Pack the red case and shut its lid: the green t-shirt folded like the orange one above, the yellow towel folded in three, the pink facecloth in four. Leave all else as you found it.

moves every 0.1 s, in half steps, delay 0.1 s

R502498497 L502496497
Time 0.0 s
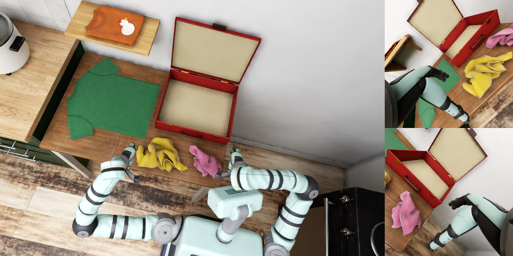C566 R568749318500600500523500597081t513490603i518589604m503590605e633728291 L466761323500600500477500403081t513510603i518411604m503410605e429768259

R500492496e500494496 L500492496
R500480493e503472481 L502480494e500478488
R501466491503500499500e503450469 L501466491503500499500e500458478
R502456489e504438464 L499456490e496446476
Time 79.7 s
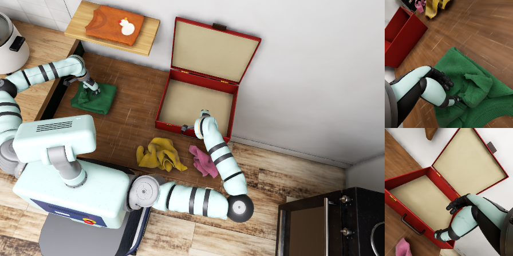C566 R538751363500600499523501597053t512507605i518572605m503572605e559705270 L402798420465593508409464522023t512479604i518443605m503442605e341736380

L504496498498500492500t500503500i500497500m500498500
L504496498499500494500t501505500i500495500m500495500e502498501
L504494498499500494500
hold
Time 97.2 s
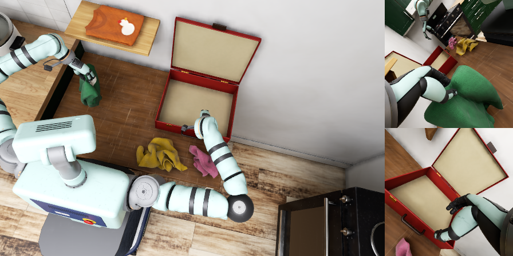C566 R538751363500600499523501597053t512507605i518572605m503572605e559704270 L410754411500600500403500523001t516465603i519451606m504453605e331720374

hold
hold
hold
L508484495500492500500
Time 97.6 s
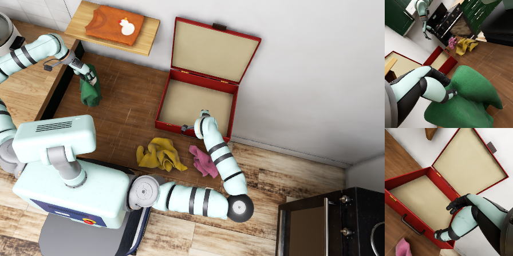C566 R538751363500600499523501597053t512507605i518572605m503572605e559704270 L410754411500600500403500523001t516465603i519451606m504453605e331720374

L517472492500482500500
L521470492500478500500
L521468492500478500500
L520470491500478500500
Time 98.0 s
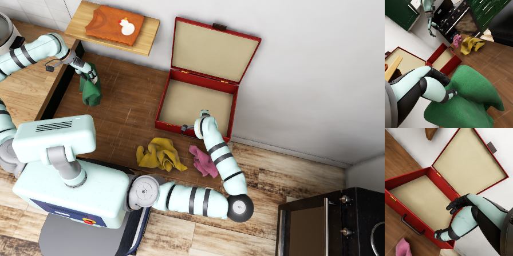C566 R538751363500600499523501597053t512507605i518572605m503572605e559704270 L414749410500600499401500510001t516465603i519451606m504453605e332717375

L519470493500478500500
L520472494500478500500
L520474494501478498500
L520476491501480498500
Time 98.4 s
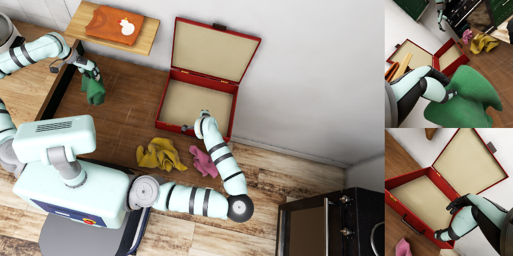C566 R538751363500600499523501597053t512507605i518572605m503572605e560704270 L419744409500600499400500493001t516465603i519451606m504452605e333713375

L520476491500480500500
L521480492500478500500
L521482492501478498500
L520484494501478498500
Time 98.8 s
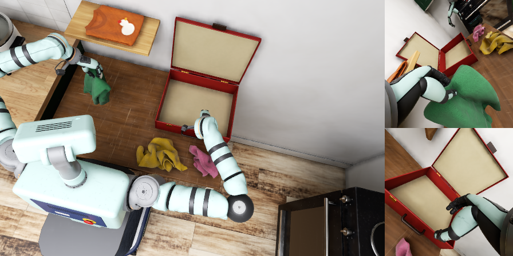C566 R538751363500600499523501597053t512507605i518572605m503572605e560704270 L423740408500600500402500479001t515465603i519451606m504452605e335710375

L519486493501478498500
L519486493503480499500
L521486492504480498500
L520486494504478498500
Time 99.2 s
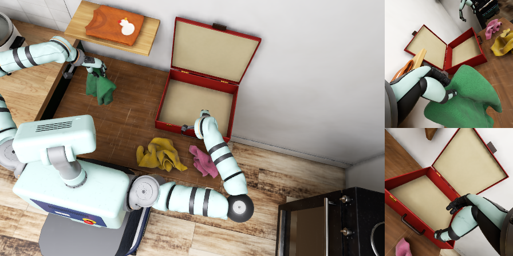C566 R538751363500600499523501597053t512507605i518572605m503572605e560704270 L428737407500600501407501463001t515465603i519451606m504452605e337706375

L520488494502478497500
L520488494502480497500
L522488495504480498500
L521488497504478498500
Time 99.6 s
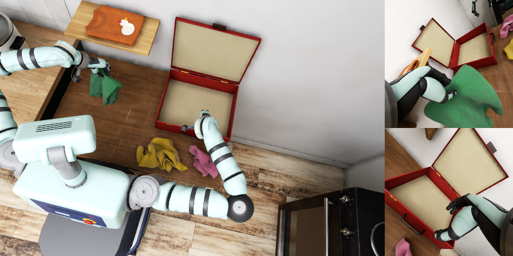C566 R538751363500600499523501597053t512507605i518572605m503572605e560704270 L433735406502600503414503449001t515465603i519451606m504452605e341703376

L521488497502478497500
L519490496502480497500
L521490497504480498500
L521488497504478498500e533478504
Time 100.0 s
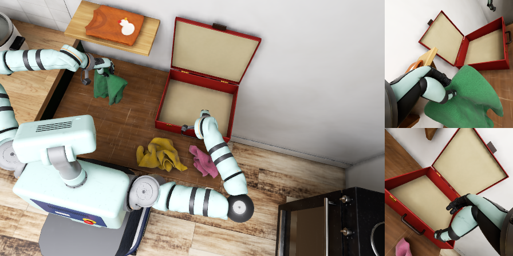C566 R538751363500600499523501597053t512507605i518572605m503572605e560704270 L438733406503600505424506436001t514465603i519451606m504452605e345699377

L521490497501478498500e532474502
L521490497501478498500
L523490498504478498500
L522492500504480498500
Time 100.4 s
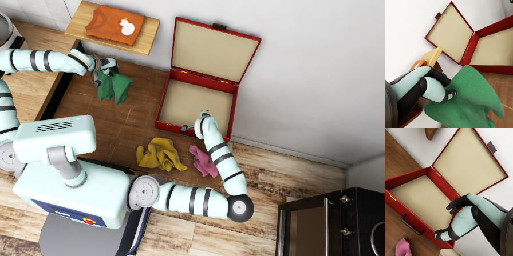C566 R538751363500600499523501597053t512507605i518572605m503572605e560705270 L443732405503600507436507424001t514465603i519451606m504452605e352694378

L520492498504480498500
L520492498504478498500
L522492500502478497500
L522494500502480497500
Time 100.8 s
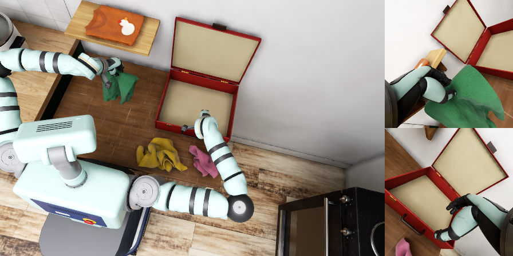C566 R538751363500600499523501597053t512507605i518572605m503572605e560705270 L449731406504599510449510415001t514465603i519451606m504451605e360690378

L522494500504480498500
L522494500504478498500
L522494500504478498500
L523496501504478498500
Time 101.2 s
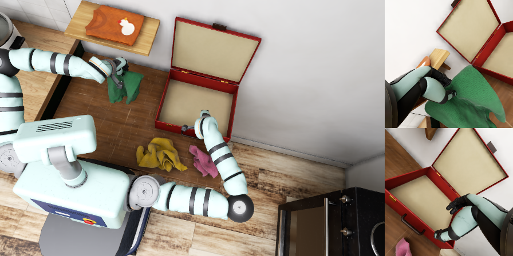C566 R538751363500600499523501597053t512507605i518572605m503572605e560705270 L454730406504599512464513408001t513465603i519451606m504451605e369686377

L522496500502480497500
L510496499501488498500
L501496498
hold
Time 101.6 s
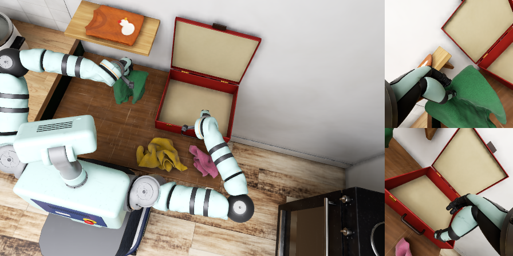C566 R538751362500600499523501597053t512507605i518572605m503572605e560705270 L459730407503599514477515404001t513465603i519451606m504451605e377683376

hold
hold
hold
hold
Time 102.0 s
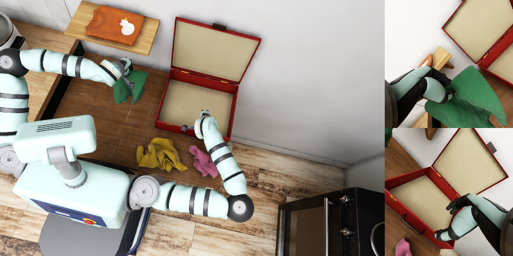C566 R538751363500600499523501597053t512507605i518572605m503572605e560705270 L459730407503599514477515404001t513465603i519451606m504451605e377683376

B500495500
B500483500
B500470500
R513502494502500501500 B499458500
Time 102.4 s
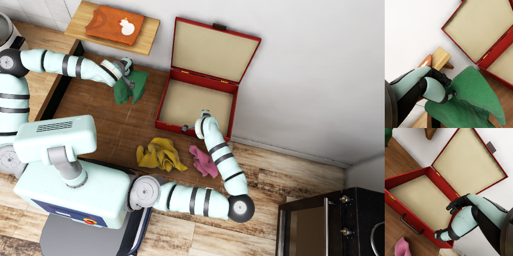C566 R541750362501600499523501597053t513507605i518572605m503572605e566705269 L461730406504599514477515404001t513465603i519451606m504451605e383683374

B499448500
B499442500
B499439500
B499440500
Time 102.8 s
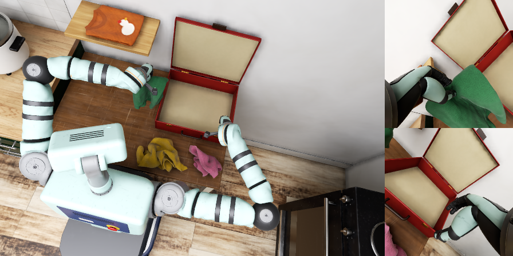C566 R563751356500600500523500597053t513507605i518572605m503572605e583705264 L483730400503599515477515404001t513465603i519451606m504451605e401683370

R493494500 B500444500
B500451500
B499461500
B499473500
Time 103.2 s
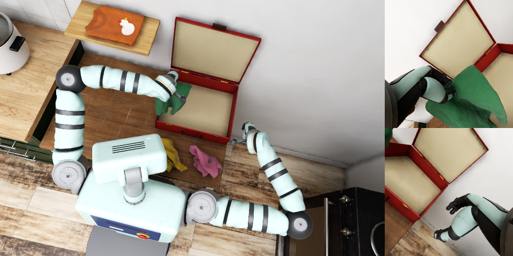C566 R587751350500600500523500597053t513507605i518572605m503572605e608705258 L508730395503599515477515404001t513465603i519451606m504451605e424683364

B500486500
hold
hold
hold
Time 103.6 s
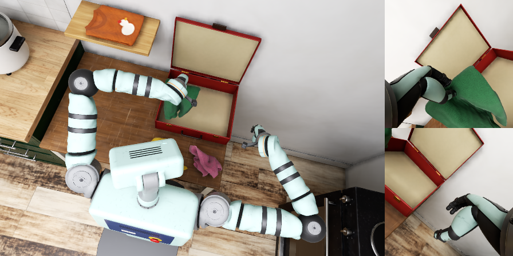C566 R593751349500600500523500597053t513507605i518572605m503572605e615704257 L514730393503599515477515404001t513465603i519451606m504451605e431683362

hold
hold
hold
hold
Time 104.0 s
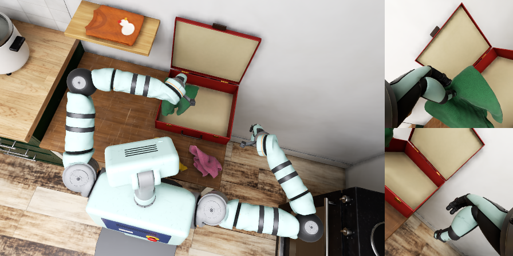C566 R594751348500600500523500597053t513507605i518572605m503572605e615705256 L514730393503599515477515404001t513465603i519451606m504451605e432683362

hold
hold
hold
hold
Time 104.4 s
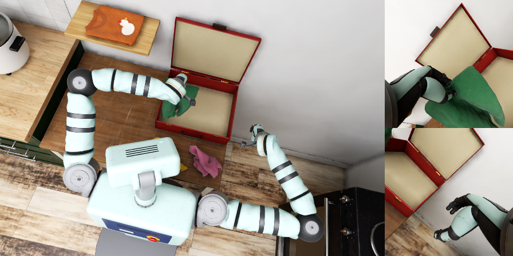C566 R593751349500600500523500597053t513507605i518572605m503572605e615705256 L514730393503599514477515404001t513465603i519451606m504451605e432683362

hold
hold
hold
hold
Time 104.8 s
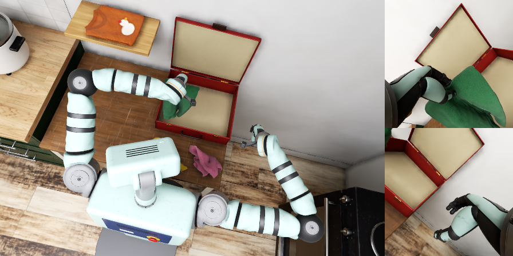C566 R594751349500600500523500597053t513507605i518572605m503572605e615705256 L514730393503599515477515404001t513465603i519451606m504451605e432683362

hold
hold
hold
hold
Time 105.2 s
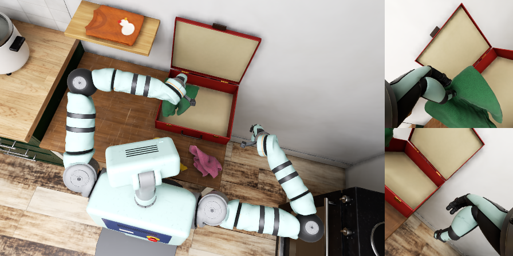C566 R593751349500600500523500597053t513507605i518572605m503572605e615705256 L514730393503599514477515404001t513465603i519451606m504451605e432683362

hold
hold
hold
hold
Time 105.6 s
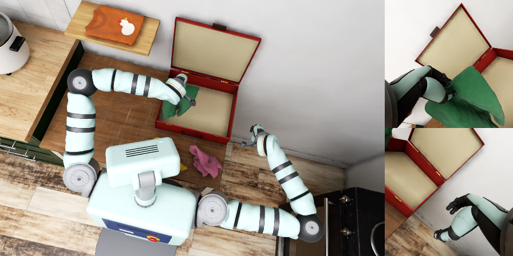C566 R593751349500600500523500597053t513507605i518572605m503572605e615705256 L514730393503599514477515404001t513465603i519451606m504451605e432683362

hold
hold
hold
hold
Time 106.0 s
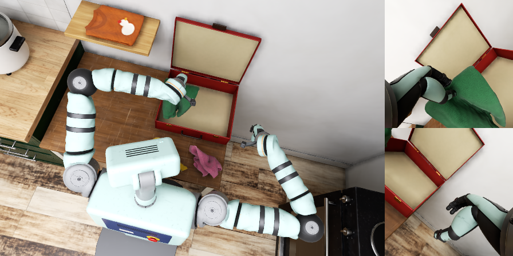C566 R593751349500600500523500597053t513507605i518572605m503572605e615705256 L514730393503599514477515404001t513465603i519451606m504451605e432683362

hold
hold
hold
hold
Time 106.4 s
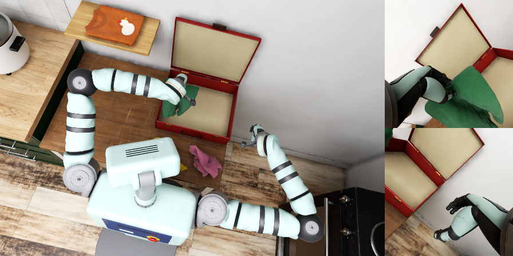C566 R593751349500600500523500597053t513507605i518572605m503572605e615705256 L514730393503599514477515404001t513465603i519451606m504451605e432683362

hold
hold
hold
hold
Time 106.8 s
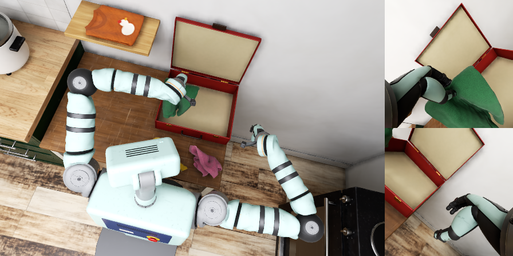C566 R593751349500600500523500597053t513507605i518572605m503572605e615705256 L514730393503599514477515404001t513465603i519451606m504451605e432683362

L499502502493500500500
L502506504486500503500
L503508507483500504500
L503508507483500504500
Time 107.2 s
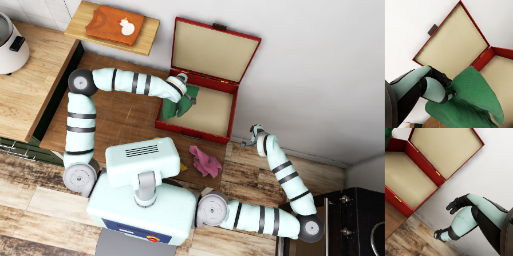C566 R593751349500600500523500597053t513507605i518572605m503572605e615705256 L515731393502600508477508403001t513465603i519451606m504451605e433685363

L503506507483500504500
L501506506483500504500
L501508506483500504500
L503508507483500504500
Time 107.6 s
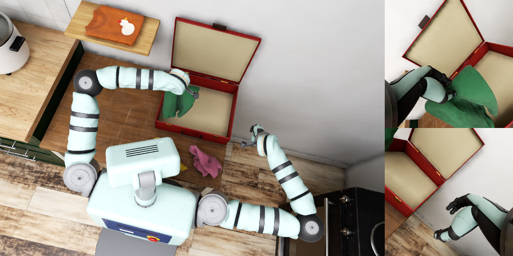C566 R593751349500600500523500597053t513507605i518572605m503572605e615705256 L516733395499600496477496403001t513465603i519451606m504451605e435687364

L503508507482500503500
L503510507482500503500
L503508507483500504500
L501508506483500504500t504474486
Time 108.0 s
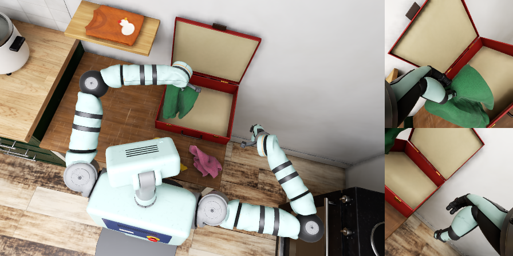C566 R593751349500600500523500597053t513507605i518572605m503572605e615705256 L517736396496598481477480405002t513466603i519452606m504451605e440690366

L501508506483500504500
L503508507483500504500
L503508507485500505500
L501508506483500504500
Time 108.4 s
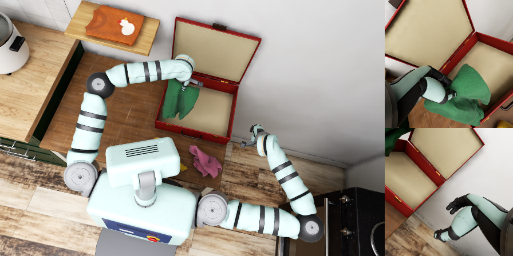C566 R593751349500600500523500597053t513507605i518572605m503572605e615705256 L518739398493594468478467408002t513466603i519452605m504452605e445694366

L501508506483500504500
L503510507483500504500
L503510507483498504500
L501508506483500504500
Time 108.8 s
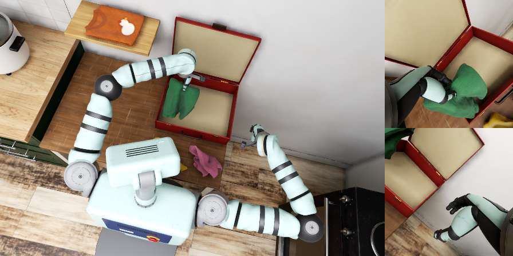C566 R593751349500600500523500597053t513507605i518572605m503572605e615705256 L519741399490589456479455413002t513466603i519452605m504452605e451698366

L501508506483500504500
L501508506485500505500
L499504502491500504500
hold
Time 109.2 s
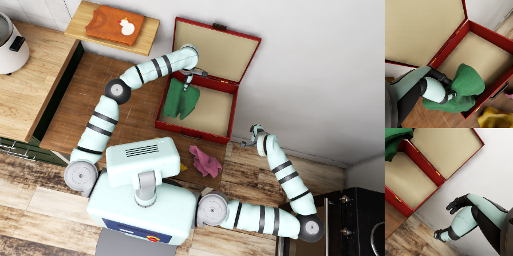C566 R593751349500600500523500597053t513507605i518572605m503572605e615705256 L520743401487583446481445419002t513466603i519452605m504452605e457701366

hold
hold
L497498498
hold
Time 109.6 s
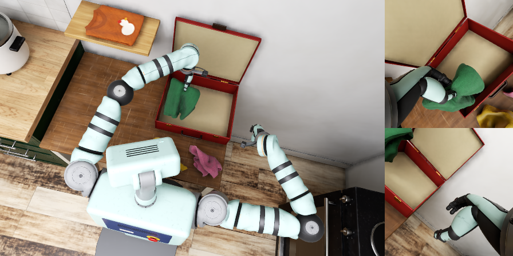C566 R593751349500600500523500597053t513507605i518572605m503572605e615705256 L520743400487583445481444420002t513466603i519452605m504452605e458702365

L497498498
L495498497
hold
hold
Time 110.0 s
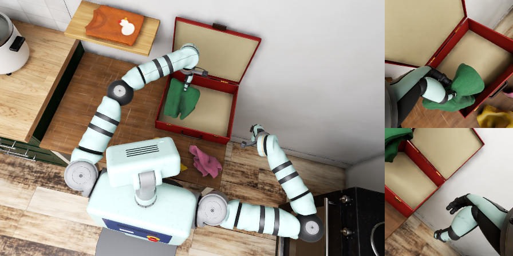C566 R593751349500600500523500597053t513507605i518572605m503572605e615705256 L520744401487583445481444420002t513466603i519452605m504452605e458702366

hold
hold
hold
hold
